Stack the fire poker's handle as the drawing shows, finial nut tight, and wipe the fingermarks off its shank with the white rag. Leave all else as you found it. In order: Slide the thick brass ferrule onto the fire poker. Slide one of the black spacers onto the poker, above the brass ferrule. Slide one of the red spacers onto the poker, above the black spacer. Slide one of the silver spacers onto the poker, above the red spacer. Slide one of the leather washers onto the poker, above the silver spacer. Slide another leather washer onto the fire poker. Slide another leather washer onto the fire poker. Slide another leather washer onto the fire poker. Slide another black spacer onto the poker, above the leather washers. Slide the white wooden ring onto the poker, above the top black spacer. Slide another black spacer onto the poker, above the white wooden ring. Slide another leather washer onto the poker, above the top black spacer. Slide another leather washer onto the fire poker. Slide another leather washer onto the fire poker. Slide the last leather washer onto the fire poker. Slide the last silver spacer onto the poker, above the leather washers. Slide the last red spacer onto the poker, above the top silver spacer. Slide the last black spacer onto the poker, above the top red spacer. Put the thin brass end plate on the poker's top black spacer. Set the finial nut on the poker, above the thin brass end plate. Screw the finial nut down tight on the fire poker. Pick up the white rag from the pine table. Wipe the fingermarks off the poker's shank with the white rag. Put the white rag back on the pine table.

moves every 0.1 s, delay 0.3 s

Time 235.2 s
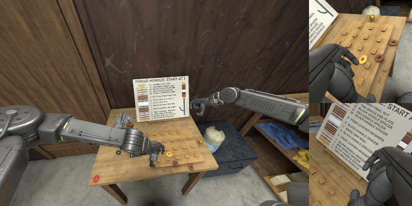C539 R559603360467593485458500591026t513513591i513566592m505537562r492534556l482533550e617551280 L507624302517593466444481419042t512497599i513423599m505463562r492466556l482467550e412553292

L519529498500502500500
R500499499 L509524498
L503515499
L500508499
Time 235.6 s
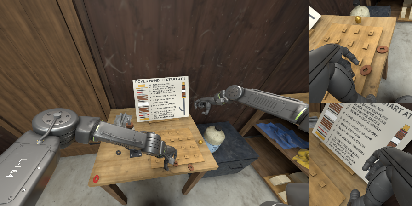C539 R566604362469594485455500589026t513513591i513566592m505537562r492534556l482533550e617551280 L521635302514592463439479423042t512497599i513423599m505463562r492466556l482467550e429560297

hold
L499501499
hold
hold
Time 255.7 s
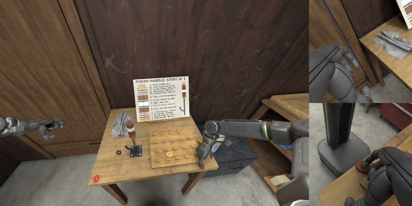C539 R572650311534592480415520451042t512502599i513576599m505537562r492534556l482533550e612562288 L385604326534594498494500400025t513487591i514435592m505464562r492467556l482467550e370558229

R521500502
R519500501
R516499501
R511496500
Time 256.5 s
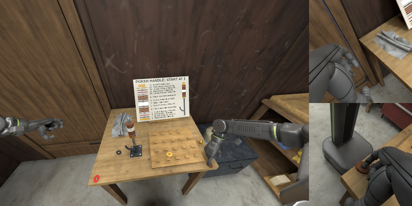C539 R584650312534592480415520451042t512502599i512576600m505537562r492534556l482533550e615561284 L385604326534594498494500400025t513487591i514435592m505464562r492467556l482467550e370558229

R495495498499500504500
R490497497499500508500
R486498496498500512500
R483498495498500515500
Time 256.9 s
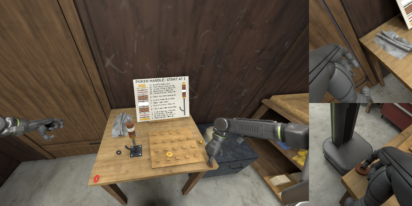C539 R584646312533592480415520451042t512502599i512576599m505537562r492534556l482533550e616560283 L385604326534594498494500400025t513487591i514435592m505464562r492467556l482467550e370558229

R482498495498499515500
R485498495499499513500
R489498496499500510500
R494499497
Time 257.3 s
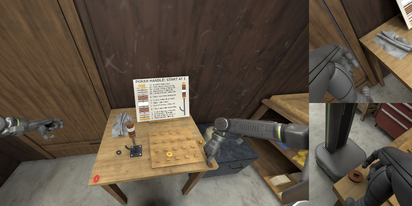C539 R579646311521595478413508451042t512502599i512576599m505537562r492534556l482533550e616560282 L385604326534594498494500400025t513487591i514435592m505464562r492467556l482467550e370557229

hold
hold
hold
R499500499500498500500t500502497i500497496
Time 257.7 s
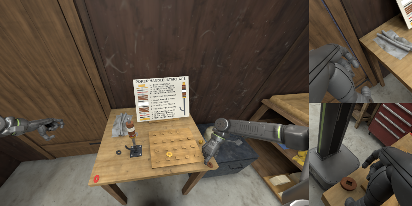C539 R575646310511597477413498450042t512502599i512576599m505537562r492534556l482533550e616561282 L385604326534594498494500400025t513487591i514435592m505464562r492467556l482467550e370557229

R499502498500495500500t501507492i501492492
R499504497500492500500t501512492i501489493
R499506496500490500500t500502500i500498500
R499507496500490500500t500500499i500500499
R499507496500491500500t500503499i500499499
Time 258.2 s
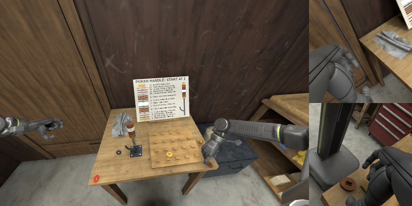C539 R575646310511597477414498449037t513505596i513572595m505537562r492534556l482533550e616561283 L385604326534594498494500400025t513487591i514435592m505464562r492467556l482467550e370557229

R500507497t500506496i500494497r500500499
R501506498t500508497i501492498m500500497r500500497l500500498
R501506498t500500499i500498500m500500501r500500501l501500500e496501506
R501506498t500499500i500500501m500500501r500500501l500500501e497499505
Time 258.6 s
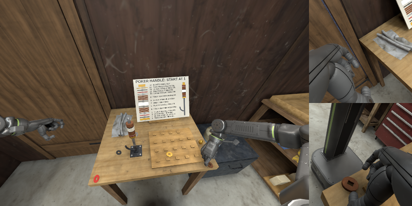C539 R574648309514597478420498440029t513510592i513568592m505537562r492534556l482533550e615562285 L385604326534594498494500400025t513487591i514435592m505464562r492467556l482467550e370557229

R502508497t501498501i500503501
R502511496
R502512496i500501500
R502511497
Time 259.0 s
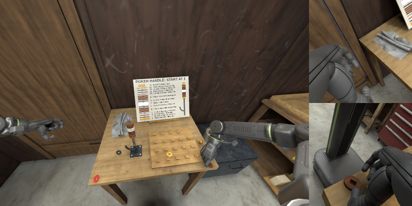C539 R574650309514597478422498438023t513515590i514563591m505537562r492534555l482533550e614562286 L385604326534594498494500400025t513487591i514435592m505464562r492467556l482467550e370558229

R502508497
R501505498
hold
Rt499500500
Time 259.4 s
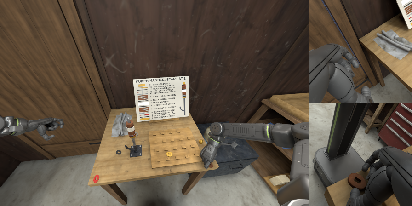C539 R575653308514597478421498438024t514514591i514564592m505537562r492534555l482533550e613563287 L385604326534594498494500400025t513487591i514435592m505464562r492467556l482467550e370557229

R500501499
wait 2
Rt499505500i500495500
Rt500504500
Ri501495500
Rt500502501i501495500
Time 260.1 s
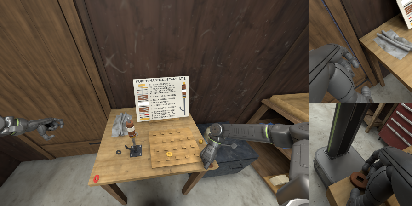C539 R575655308514597479421498438024t514514590i514564592m505537562r492534555l482533550e613563288 L385604326534594498494500400025t513487591i514435592m505464562r492467556l482467550e370557229

Ri501495500
Rt500503500i500495500
Rt500504500i500495500
Rt500502500i500499500
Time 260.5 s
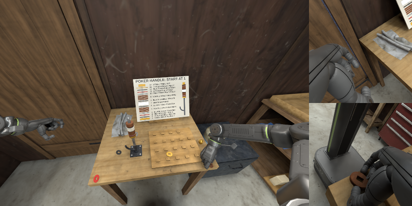C539 R575655308514597479422498438017t514518590i515557592m505537562r492534555l482533550e613563288 L385604326534594498494500400025t513487591i514435592m505464562r492467556l482467550e370557229

Rt500502499i501497498r500500499l501500499
Rt500505499i501495497m500500497r500500497l501500498
R501499499i501494497
R501497499t500505499i501493498l501500498
R499492499m500500497r500500498l501500498
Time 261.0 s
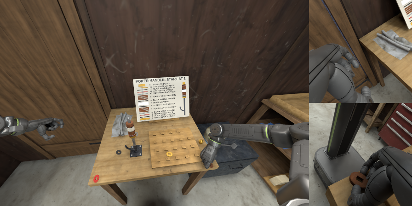C539 R575655308514597479422498438013t515520590i515555592m505537562r492534555l482533550e613563288 L385604326534594498494500400025t513487591i514435592m505464562r492467556l482467550e370557229

R496486500500502500500t499503499i501494498r500500498
R490480503500506500500t499501499i500496498m500500497r500500498l500500498
R482476505500511500500r500501498
R474474508500516500500l500501499
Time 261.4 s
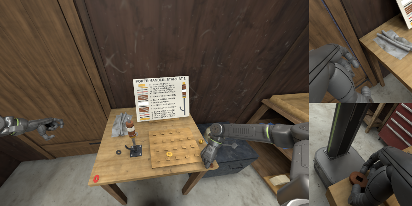C539 R575653308514597479421498438012t515521591i515555592m505537558r492534552l483533547e613563287 L385604326534594498494500400025t513487591i514435592m505464562r492467556l482467550e370557229

R467474510500521501500
R463475512500523501500m500500501l500501500
R460475513500525501500t500502499i501495498
R459475513500525501500t500503499i501494498m500500499l500500499e500492501
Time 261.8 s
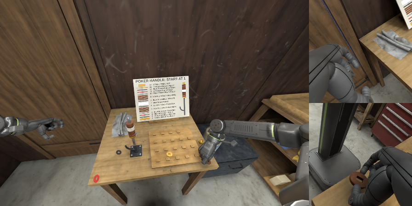C539 R569646310512597477414498448013t514521591i514555592m505537556r492534550l482533545e615561285 L385604326534594498494500400025t513487591i514435592m505464562r492467556l482467550e370557229

R459475512500526501500t500504498r500501499
R459475512500526501500i501493497m500500498r500501498l500501498
R459475512500526501500t500504498i501492497m500501498
R459475512500525501500i501493497r500501498
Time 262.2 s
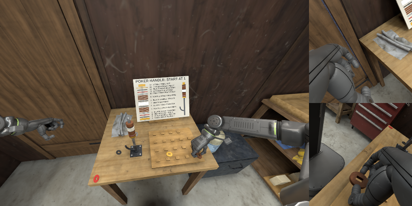C539 R556638314505597475404498473013t514521591i514555592m505537556r492535550l482534545e615560284 L385604326534594498494500400025t513487591i514435592m505464562r492467556l482467550e370558229

R459475512500525501500
R459475512500526501500m500500499
R459475512500526501500e493488511 Le499500501
R459474512500526501500
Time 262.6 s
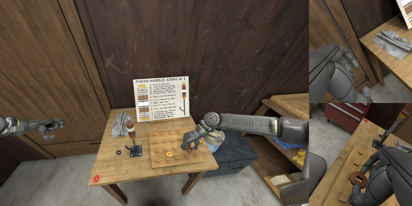C539 R543631318498597474400498501013t514521591i514555592m505538554r492536548l482535543e615558285 L385604326534594498494500400025t513487591i514435592m505464562r492467556l482467550e370557229

R459474512501525501500
R459474512501525501500e485486518
R459475512501525501500e484486519
R459475512501526501500
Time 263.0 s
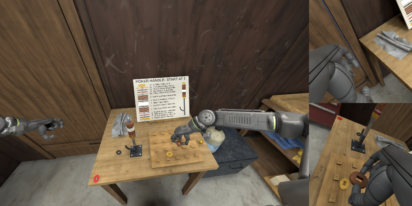C539 R530623323491597475404499529013t514521591i514555592m505538553r492536547l482535543e613554288 L385604326534594498494500400025t513487591i514435592m505464562r492467556l482467550e370557229

R459475512500526501500
R459474511500526501500
R460473510500526501500
R462470508501526501500
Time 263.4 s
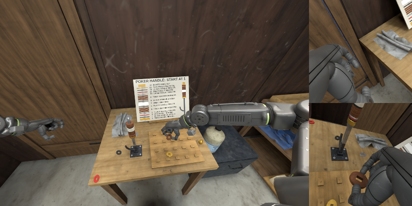C539 R516615327485597479416499554013t514521591i514555592m505538553r492536547l482535543e608549294 L385604326534594498494500400025t513487591i514435592m505464562r492467556l482467550e370557229

R465466505501526501500
R468463501501526501500
R471460498501526501500e469480517
R473458496501526501500e468475515
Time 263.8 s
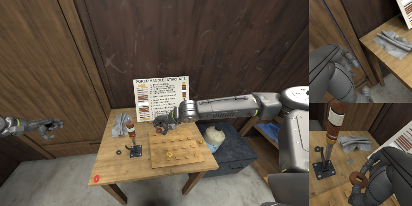C539 R504607331480597484434499575013t514521591i514555592m505538553r492536547l482535543e600545302 L385604326534594498494500400025t513487591i514435592m505464562r492467556l482467550e370557229

R474457495501526501500e465472514
R474458494501525501500e460466511
R474460494500523501500e457463508
R473465494500520500500e456463505
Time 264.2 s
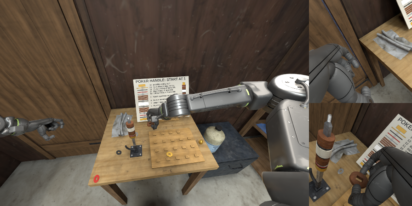C539 R494594331476597491458498591013t514521591i514555592m505538553r492536547l482535543e591539307 L385604326534594498494500400025t513487591i514435592m505464562r492467556l482467550e370557229

R474473494500516500500e457465501
R477483495500511500500e463470499
R482491496e471477497
R489496498e480485497
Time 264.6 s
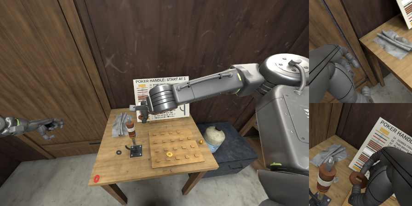C539 R485582330474597497482498598013t514521591i514555592m505538553r492536547l482535543e578528310 L385604326534594498494500400025t513487591i514435592m505464562r492467556l482467550e370557229

R495498499501501500500t499502498i501494498e489493499
R499499499t499500499i501496499m500500501r500499501e495497500 L502499500
Rm500499502r500499502l500499501
Ri501495498m500499503l500499502
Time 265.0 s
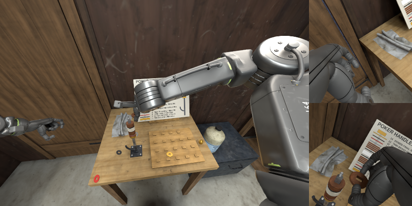C539 R479579329474597499489498599013t514521591i514555592m505538553r492536547l482535543e568519310 L386604326534594498494500400025t513487591i514435592m505464562r492467556l482467550e371557229

Rr500500502
hold
hold
hold
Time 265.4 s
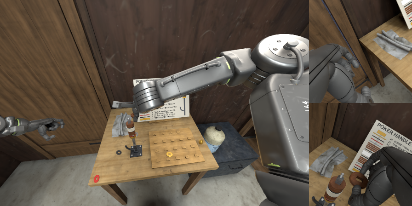C539 R479579329474597500490497599013t514520591i515554592m505537555r492535549l482534545e567519310 L386604326534594498494500400025t513487591i514435592m505464562r492467556l482467550e370557229

hold
R502499499
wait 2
R500500499
R497500499499501500500
R493500499
R488500498498502500500 L501499499
R486501498498502500500
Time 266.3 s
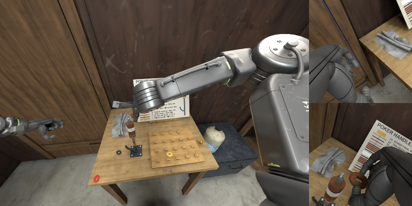C539 R479579329474597500489497599013t514520591i515554592m505537556r492535550l482534545e567519310 L386604326534594498494500400025t513487591i514435592m505464562r492467556l482467550e370557230

R486501498498502501500
R488502499
R492504499499501501500
R496507499
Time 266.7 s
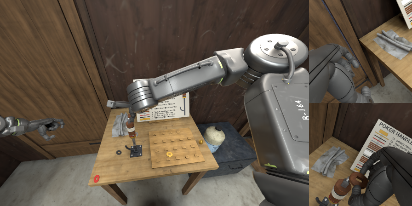C539 R475579328475597498491499600013t514520591i515554592m505537556r492535550l482534545e563519311 L386604326534594498494500400025t513487591i514435592m505464562r492467556l482467550e371557229

R499509499
R501511499
R501513499
R501515499e496505503
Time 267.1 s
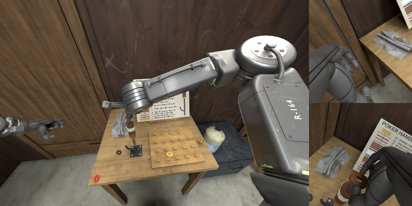C539 R472581328474597498493501600013t514520591i515554592m505537556r492535550l482534545e559520312 L386604326534594498494500400025t513487591i514435592m505464562r492467556l482467550e371557229

R501516499
R502515499
R502513499
R502510499
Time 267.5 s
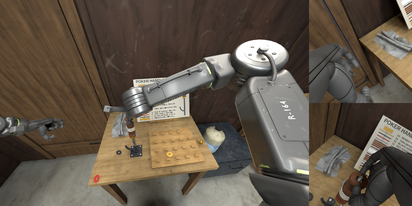C539 R472585328474596497493501600013t514520591i515554592m505537556r492535550l482534545e558522313 L386604326534594498494500400025t513487591i514435592m505464562r492467556l482467550e371557229

hold
R501503499t500502499i500497499m500500501l501500501
hold
hold
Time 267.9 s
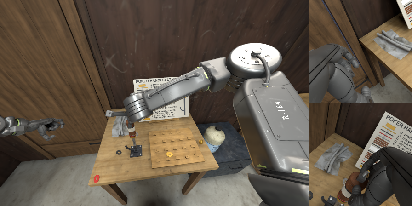C539 R472589328474596498493501600013t514520591i515554592m505537556r492535550l482534545e558523314 L386604326534594498494500400025t513487591i514435592m505464562r492467556l482467550e371557229

hold
R502500499
Rt500501500i500499500
R503500499t500499500i500501500
R503500500t500498500i500501500
R503500500t500497500i500502500
R504499500t500497500i500502500
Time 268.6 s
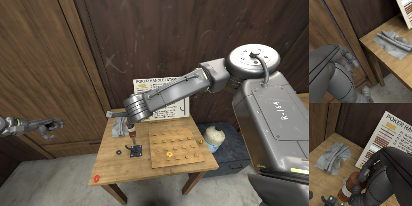C539 R472590328474596498493500600013t514521591i514555592m505537557r492535550l482534546e557524314 L386604326534594498494500400025t513487591i514435592m505464562r492467556l482467550e371557229

R509498500t499495500i499507500m500500501r500500501
R514497500500499500500i499507500m500500503r500499502l500500501
R519500502501496500500t500498500i499505499m500500504r500498503
R520503505501492499500m500500504r500498503l500500501
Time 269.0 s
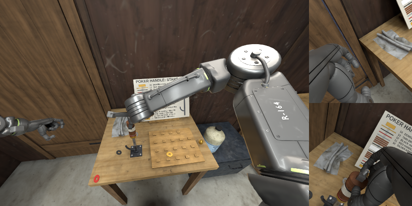C539 R473590329474596498493501600017t514518591i514557592m505537557r492535550l482534546e558524314 L386604326534594498494500400025t513487591i514435592m505464562r492467556l482467550e371557229

R515511509502486499500l500500501
R508518513503480498500r500500502l500500501e517512501
R501525516504474497500l500500501
R496528518505471497500l500500501
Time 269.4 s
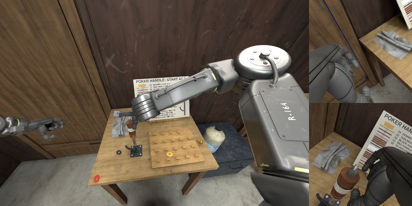C539 R477590329474597497489500599024t513514591i513564591m505537561r492533553l482534547e564525313 L386604326534594498494500400025t513487591i514435592m505464562r492467556l482467550e371557229

R494531518505469497500l500500501
R493531519506468498500l500499502e498516506
R493532519506467498500e493514506
R492532518505467498500e486510506
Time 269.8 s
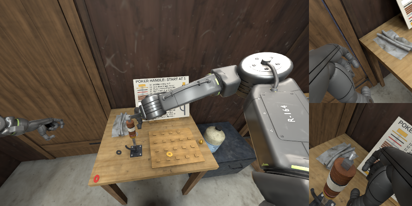C539 R478597334478597494464498593024t514514591i513564591m505537562r492533555l482534548e568529314 L385604326534594498494500400025t513487591i514435592m505464562r492467556l482467550e370557229

R492532518505467497500e483512507
R491531519505467497500e482517508
R491531520506468498500e485527509
R491531520506468498500
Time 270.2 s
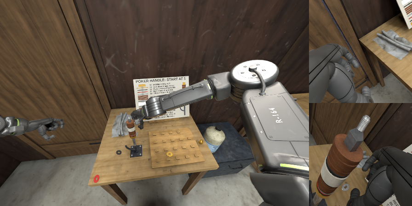C539 R476607340484598493434495575024t514514591i513564591m505537562r492533555l482533550e567533316 L385604326534594498494500400025t513487591i514435592m505464562r492467556l482467550e370557229

R491531520507468499500
R491531519506467498500
R492532518506467498500
R492532517505467498500
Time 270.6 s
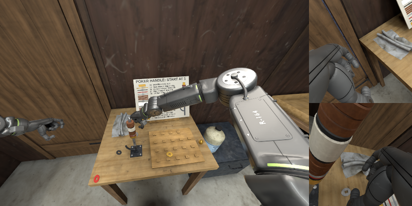C539 R473618346491599493411495546024t514514591i513564591m505537562r492533555l482533550e562541319 L386604326534594498495500400025t513487591i514435592m505464562r492467556l482467550e371557229

R493534515505470499500
R494535513504473499500
R496536509504480499500
R497534506503486499500
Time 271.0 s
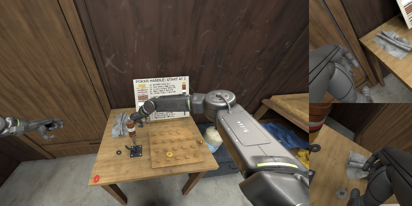C539 R470628353496600496401496512024t514514591i513564591m505537562r492533555l482533550e557561320 L386604326534594498495500400025t513487591i514435592m505464562r492467556l482467550e370557229

R499527503502492500500
R500519501
R501511500
hold
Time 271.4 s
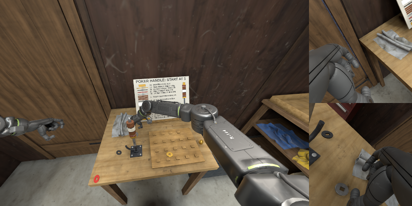C539 R468640357498600499401498486024t514514591i513564591m505537562r492533555l482533550e547574318 L386604326534594498495500400025t513487591i514435592m505464562r492467556l482467550e371557229

hold
hold
hold
R501501499
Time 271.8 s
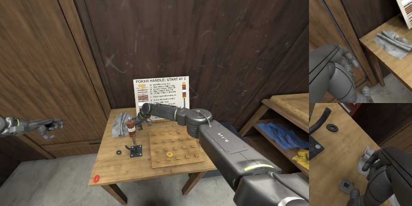C539 R468645357498600500401498483024t514514591i513564591m505537562r492533555l482533550e544578317 L386604326534594498494500400025t513487591i514435592m505464562r492467556l482467550e371557229

R501504499
R501510498e493503498
R501516498
R502519499
R501521499
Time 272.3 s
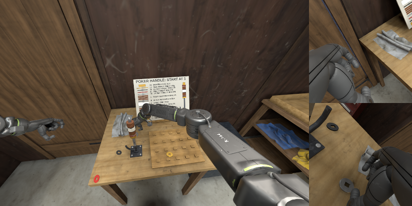C539 R468646358498600500401498483024t514514591i513564591m505537562r492533555l482533550e543578317 L386604326534594498494500400025t513487591i514435592m505464562r492467556l482467550e371557229

R502518499
R501514499
R501509499
R501505499
